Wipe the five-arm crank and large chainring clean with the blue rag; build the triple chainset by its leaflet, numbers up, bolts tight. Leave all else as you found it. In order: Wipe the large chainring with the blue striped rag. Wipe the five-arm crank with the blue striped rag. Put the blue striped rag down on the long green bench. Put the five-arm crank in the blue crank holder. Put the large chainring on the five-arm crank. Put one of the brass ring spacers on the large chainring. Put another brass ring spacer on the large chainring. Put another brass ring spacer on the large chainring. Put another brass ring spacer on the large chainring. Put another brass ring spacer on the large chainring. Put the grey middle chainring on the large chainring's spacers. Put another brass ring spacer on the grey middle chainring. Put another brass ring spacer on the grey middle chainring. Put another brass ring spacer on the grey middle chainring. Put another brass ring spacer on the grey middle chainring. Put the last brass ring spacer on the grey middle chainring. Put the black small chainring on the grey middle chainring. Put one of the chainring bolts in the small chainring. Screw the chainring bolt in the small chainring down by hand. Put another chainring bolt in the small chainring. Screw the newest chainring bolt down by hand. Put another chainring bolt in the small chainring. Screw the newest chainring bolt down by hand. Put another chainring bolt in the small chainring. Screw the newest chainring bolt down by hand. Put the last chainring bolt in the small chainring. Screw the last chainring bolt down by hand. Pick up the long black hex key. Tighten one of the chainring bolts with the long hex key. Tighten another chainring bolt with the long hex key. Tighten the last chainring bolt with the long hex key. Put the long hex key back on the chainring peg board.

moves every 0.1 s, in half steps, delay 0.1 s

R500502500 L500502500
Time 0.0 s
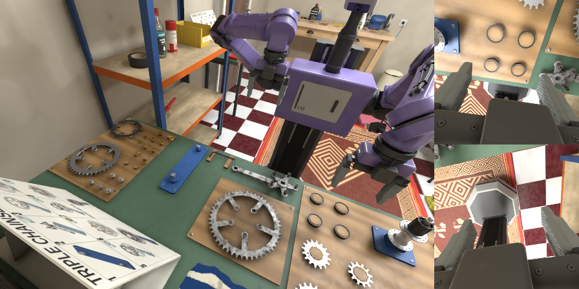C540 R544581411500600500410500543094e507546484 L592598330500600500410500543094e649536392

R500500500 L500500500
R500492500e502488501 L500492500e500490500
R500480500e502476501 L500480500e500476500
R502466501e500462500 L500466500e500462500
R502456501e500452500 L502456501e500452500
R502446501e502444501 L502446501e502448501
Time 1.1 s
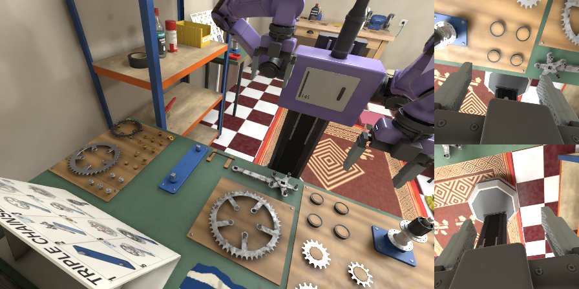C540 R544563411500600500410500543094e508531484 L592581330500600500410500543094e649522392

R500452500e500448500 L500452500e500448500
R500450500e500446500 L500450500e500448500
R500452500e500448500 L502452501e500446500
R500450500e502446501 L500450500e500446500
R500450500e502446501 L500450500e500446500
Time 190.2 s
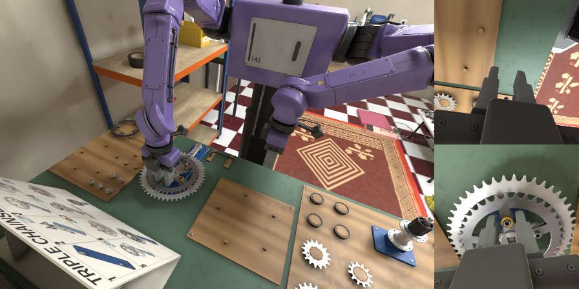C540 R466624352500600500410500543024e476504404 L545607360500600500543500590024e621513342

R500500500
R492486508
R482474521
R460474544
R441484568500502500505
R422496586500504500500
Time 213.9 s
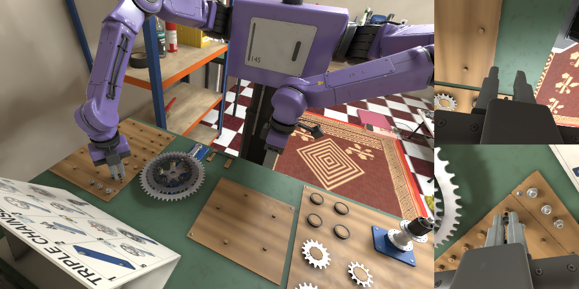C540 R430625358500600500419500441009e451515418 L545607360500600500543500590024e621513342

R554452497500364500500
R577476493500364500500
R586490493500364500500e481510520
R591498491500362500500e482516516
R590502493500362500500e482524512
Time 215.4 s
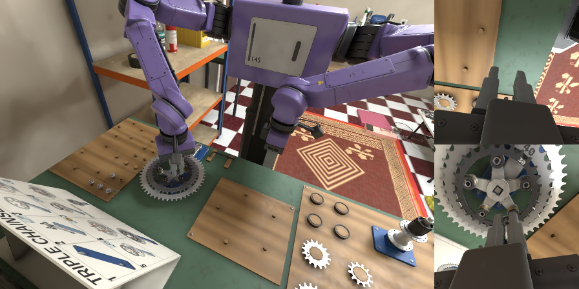C540 R477616355500600501590500544009e449520418 L545607360500600500543500590024e621513342

hold
R503502499
hold
hold
hold
R501506498
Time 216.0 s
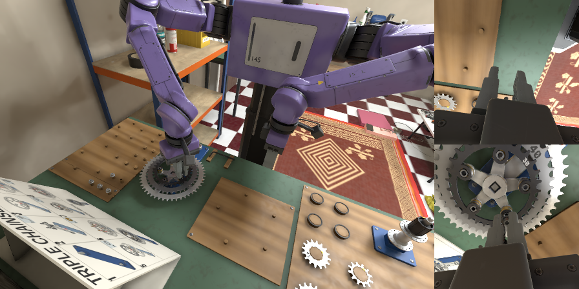C540 R479618354500600500583500556009e449521418 L545607360500600500543500590024e621513342

R501512498
R501516498
R501516498498500499500
R501512498
hold
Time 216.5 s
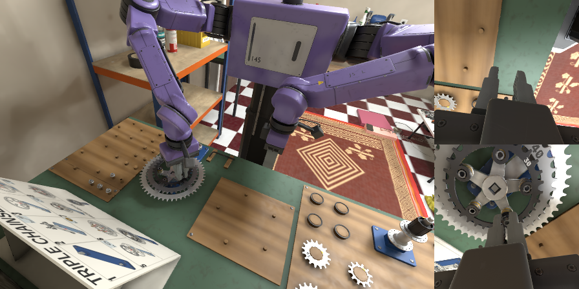C540 R479620354500600500583500556008e449523417 L545607360500600500543500590024e621513342

hold
hold
R502504501502548501500
R502504501502598501500
R503504499500638500500e506472501
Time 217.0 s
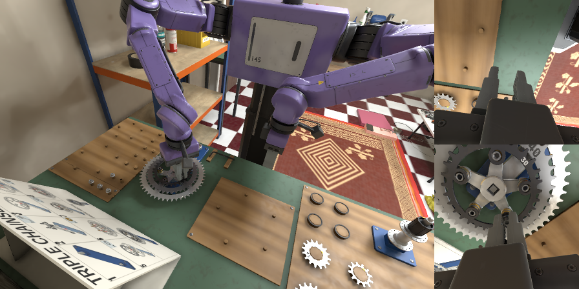C540 R479620354500600500590500544008e449522417 L545607360500600500543500591024e621513342

R503504499500648500500
R501504498500650500500
R500504500502650501500
R500504500502650501500e519466495
R500504500502650501500
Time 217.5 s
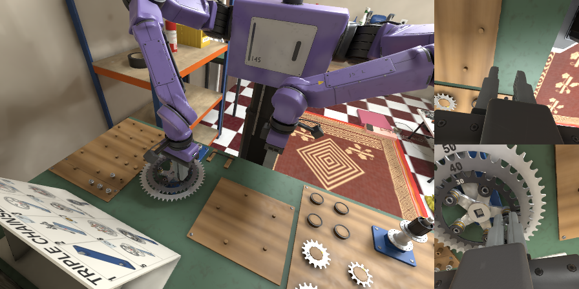C540 R479620354500600500580500440008e455515414 L545607360500600500543500590024e621513342

R500504500502650501500
R500504500502648501500
R500504500502648501500e533468490
R500504500501650503500
R502504501502650501500
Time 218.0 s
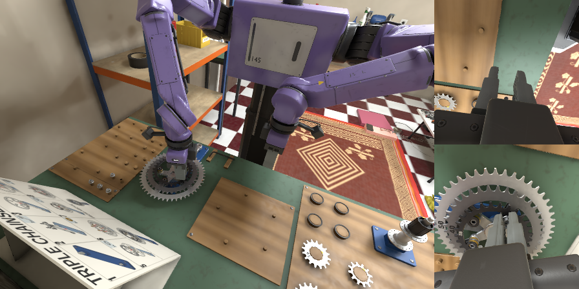C540 R479620354501600500482500402008e464507410 L545607360500600500543500590024e621513342

R502504501502650501500
R502504501500648500500e537480490
R500504500502648501500
R501504498502648501500
R503504499502650501500
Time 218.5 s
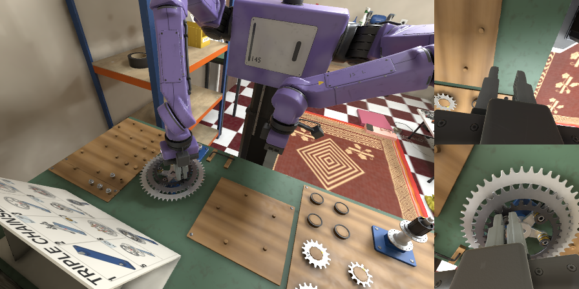C540 R479620354501600500404501473008e476501406 L545607360500600500543500590024e621513342

R503504499502650501500
R503504499500650500500
R501504498500648500500
R503504499500648500500
R501504498502648501500e528500495
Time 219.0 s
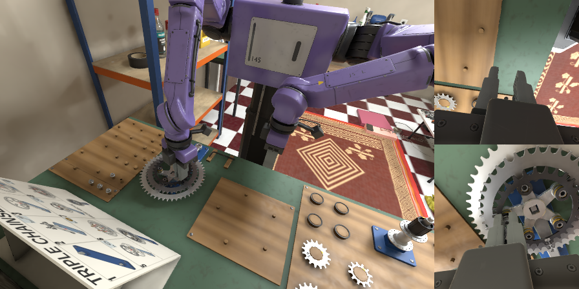C540 R479620354501600500434501575008e489498403 L545607360500600500543500590024e621513342

R503504499502650501500e517500496
R503504499502650501500e500500500
R503504499500648500500e488500502
R501504498500648500500e483500504
R501504498500648500500e481500503
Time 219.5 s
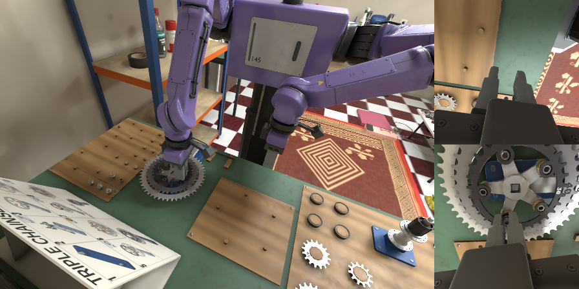C540 R479620355500600500538500592008e496498402 L545607360500600500543500590024e621513342

R501504498500650500500
R503504499500642500500e505502498
R501504498500600500500
hold
R501504498502514501500
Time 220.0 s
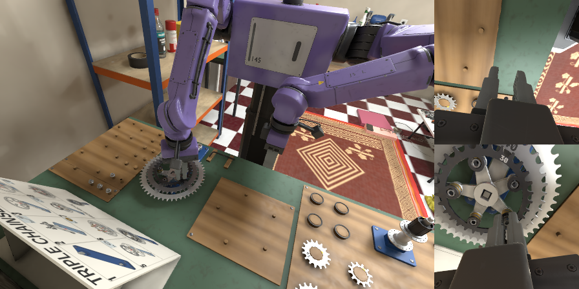C540 R479620355500600499598500520008e499499401 L545607360500600500543500591024e621513342

hold
hold
hold
R501504498500450500510
R501504498500400500507
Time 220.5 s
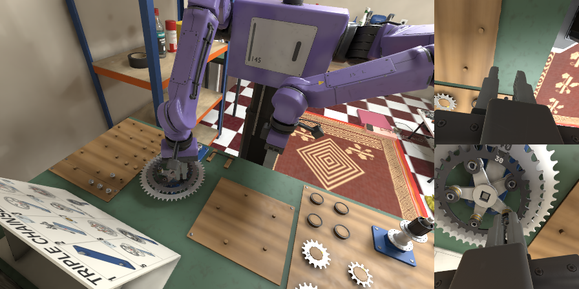C540 R479620355500600500598500517008e500499401 L545607360500600500543500590024e621513342

R503504499500360500500e423494513
R503502497500350500500
R503502497500350500500
R503502497500350500500
R503500499500352500500e419506522
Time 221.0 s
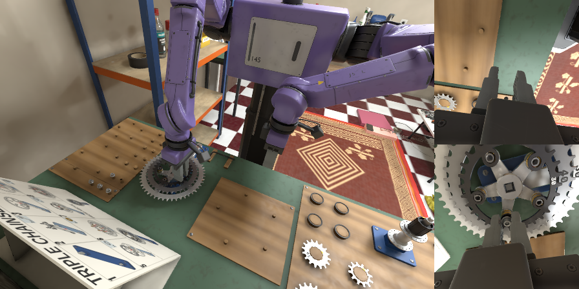C540 R479621354500600500538500593015e490499403 L545607360500600500543500590024e621513342

R503500499500350500500
R503502499500352500500
R503502499500352500500
R501502498500352500500e419522526
R501502498500350500500
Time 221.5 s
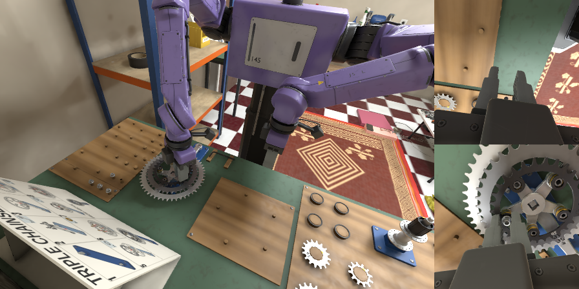C540 R479621354500600500433501574015e477501406 L545607360500600500543500590024e621513342

R501502498500350500500
R501502498500352500500e426534531
R501502498500352500500
R503502499500352500500
R503502499500352500500e436540534
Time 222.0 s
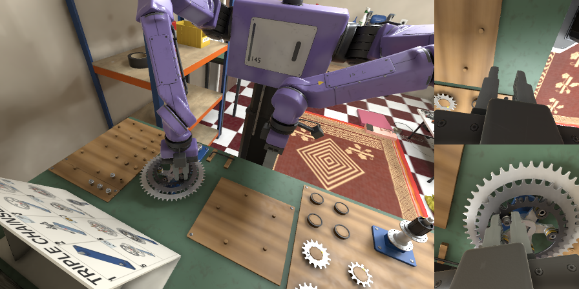C540 R479621354501600500404501472015e464507410 L545607360500600500543500591024e621513342

R503502499499352502500
R501502498499352502500
R501502498500350500500e450542531
R501502498500350500500
R501502498500350500500
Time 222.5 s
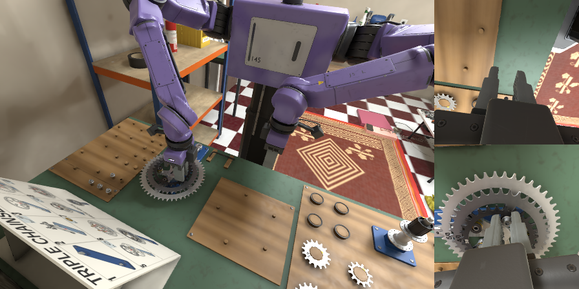C540 R479621354500600500482500402015e455515414 L545607360500600500543500590024e621513342

R501502498500352500500e461538531
R503502499500352500500
R503502499500352500500
R503502499500350500500e468536530
R503502499500350500500
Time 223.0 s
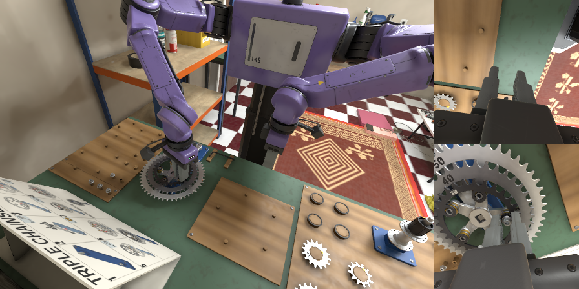C540 R479621354500600500580500441015e450522417 L545607360500600500543500590024e621513342

R503502499500350500500
R501502498498350499500e472534529
R503502499500366500485
R503502499500450500500
R503502499500546500500e490496513
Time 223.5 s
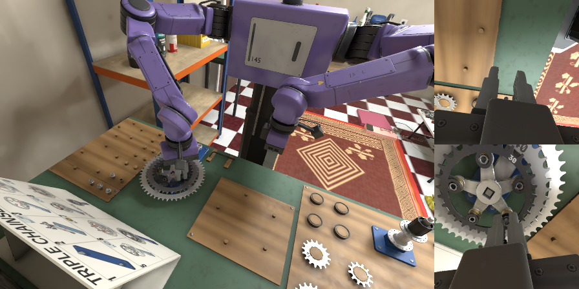C540 R479621354500600500591500542009e446529420 L545607360500600500543500590024e621513342

R503502499500618500500
R503502499500644500500e498480506
R503502499500650500500
R503502499500650500500
R503502499500650500500e504472502
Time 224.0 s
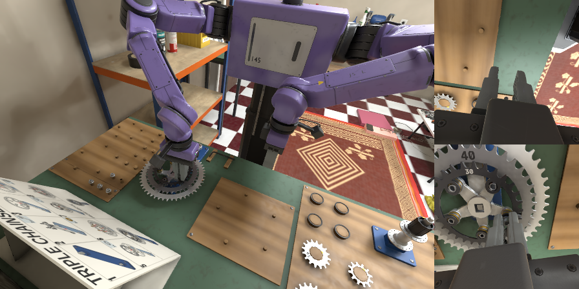C540 R479621354500600500592500460008e448526418 L545607360500600500543500590024e621513342

R503502499500650500500
R503502499502650501500
R503502499502650501500e509470499
R503502499502650501500
R503502499500650500500
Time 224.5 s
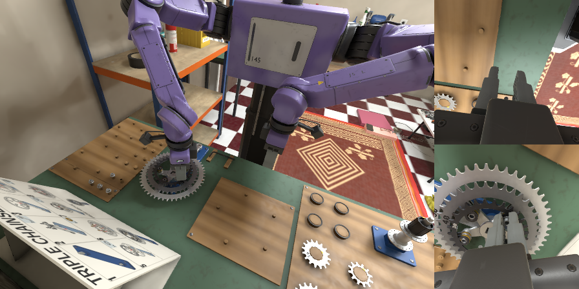C540 R479621354500600500504500400008e453518415 L545607360500600500543500590024e621513342

R501502498500648500500e519464495
R501502498500648500500
R503502499500648500500e521466496
R503502499500650500500
R503502499502650501500
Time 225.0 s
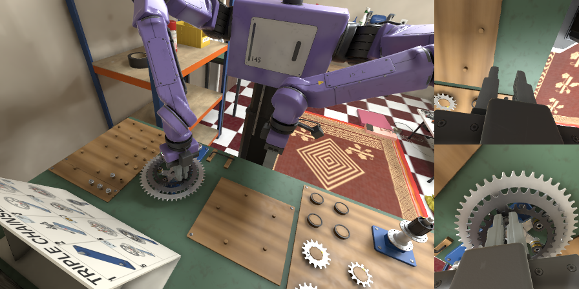C540 R479621354500600500412500452008e460510412 L545607360500600500543500590024e621513342

R501502498502650501500e534470491
R501502498502650501500
R501502498500648500500
R501502498500648500500
R501502498499648502500e541478491
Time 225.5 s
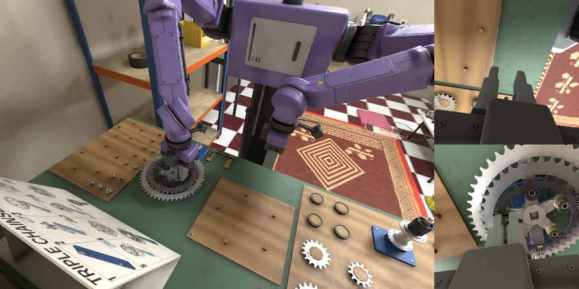C540 R479621354501600500419501559008e471503407 L545607360500600500543500591024e621513342

R501502498501650503500
R501502498501650503500
R501502498500650500500
R501502498499648502500
R501502498499648502500
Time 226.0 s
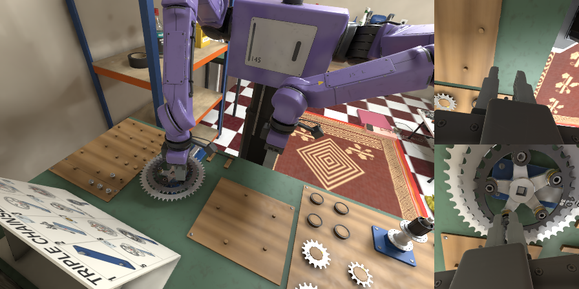C540 R479621355501600500518500598008e484499404 L545607360500600500543500590024e621513342

R501502498499648502500e537496494
R501502498500648500500
R501502498500640500500
R501502498500600500500
hold
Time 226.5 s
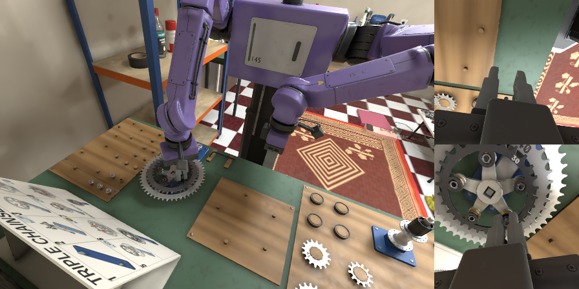C540 R479621354501600499595500530008e496499402 L545607360500600500543500590024e621513342

hold
hold
hold
R503502499502450501510
R503502499501400503507
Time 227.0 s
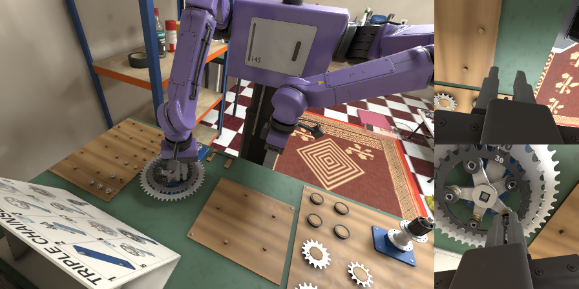C540 R479621354500600499598500518008e498499401 L545607360500600500543500590024e621513342

R503502499500362500500
R501502498500352500500e421496516
R501502498500352500500
R501502498500350500500
R503500499500352500500
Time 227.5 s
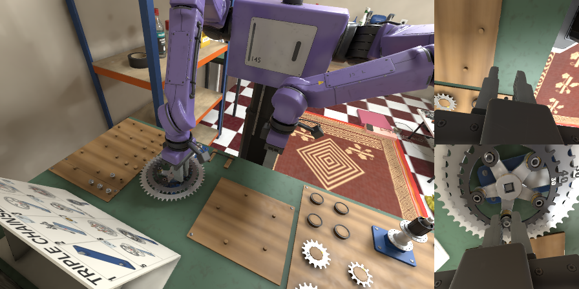C540 R479621355500600500538500593015e489499403 L545607360500600500543500590024e621513342

R503500499500352500500e416512523
R503502499500352500500
R503502499500350500500
R501502498500350500500
R503502499500352500500e420528529
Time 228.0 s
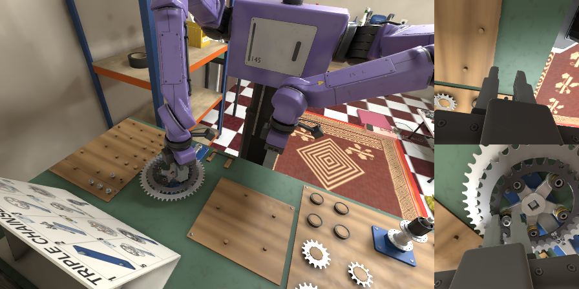C540 R479621355500600500433500574015e476501406 L545607360500600500543500590024e621513342

R501502498500352500500
R501502498500352500500
R501502498500352500500
R503502499500352500500e437536532
R503502499500352500500
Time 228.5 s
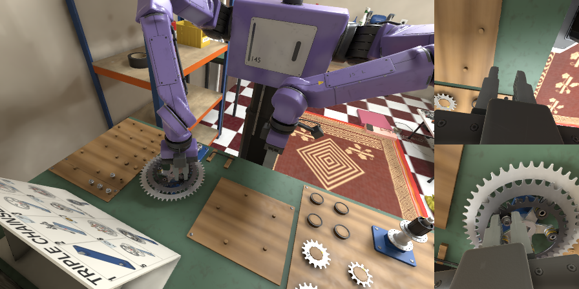C540 R479621355501600500404501473015e464507410 L545607360500600500543500590024e621513342

R501500498499350502500e440542533
R501502498499350502500
R501502498500350500500
R503502499500352500500e454542531
R501502498500352500500
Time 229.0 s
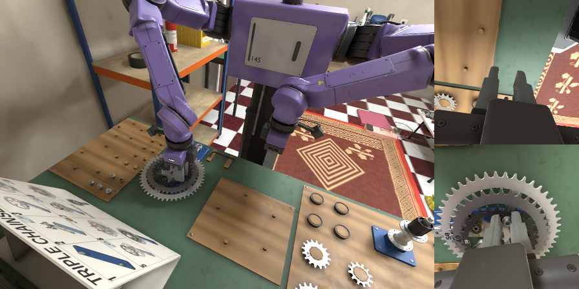C540 R479621355500600500483500402015e455515414 L545607360500600500543500590024e621513342

R503502499500352500500
R501502498500350500500e463540532
R503502499500350500500
R503502499500350500500
R503502499500352500500e470536531
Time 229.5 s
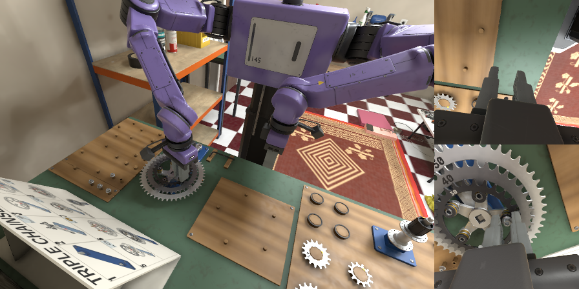C540 R479621355500600500581500441015e449523417 L545607360500600500543500591024e621513342

R501502498500352500500
R503502499500352500500
R501502498498366499485
R503502499500448500500e482514521
R503502499500544500500
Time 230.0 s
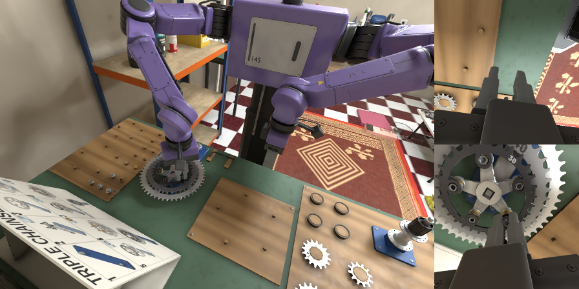C540 R479621354500600500591500542009e446529420 L545607360500600500543500590024e621513342

R503502499500618500500
R503502499500646500500e497476507
R503502499500650500500
R503502499500650500500
R501502498500650500500e504470502
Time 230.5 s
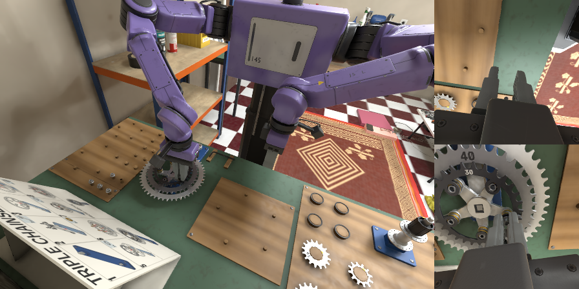C540 R479621354500600500591500460008e448526419 L545607360500600500543500590024e621513342

R501502498502650501500
R501502498502650501500e506472501
R501502498502648501500
R501502498502648501500
R501502498500650500500e514466497
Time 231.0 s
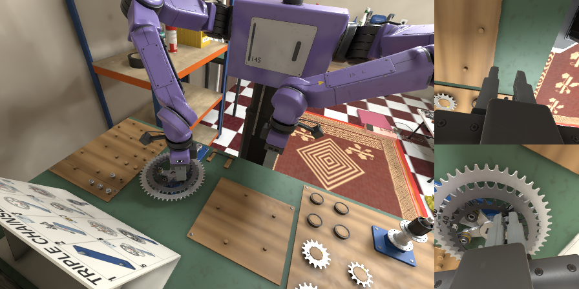C540 R479621354500600500504500400008e452519416 L545607360500600500543500591024e621513342

R503502499502650501500
R503502499501650503500e519466497
R502502501502648501500
R502502501500650500500
R502502501500650500500
